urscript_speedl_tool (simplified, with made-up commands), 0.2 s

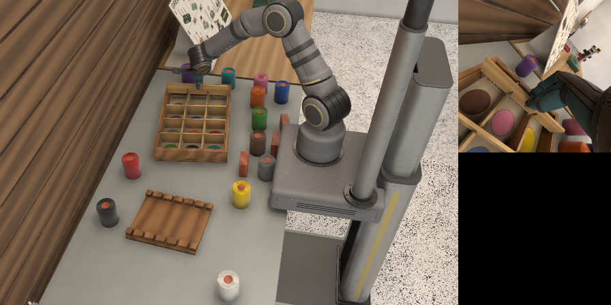R -105 994 1309, -5 100 1, 4 0 100, 1, tips 13 32 105, 17 45 106, 4 46 105. Base. Camera 1878, 0 71 70, 100 0 0

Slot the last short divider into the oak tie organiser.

speedl(in_tool([0.008, 0.000, 0.018, 0.01, -0.04, 0.00]), a=5)
rq_move(255)
set_thumb([0.000, 0.000, 0.000])
set_index([0.000, 0.000, 0.000])
set_middle([0.000, 0.000, 0.000])
set_base([0.000, 0.000, 0.00])
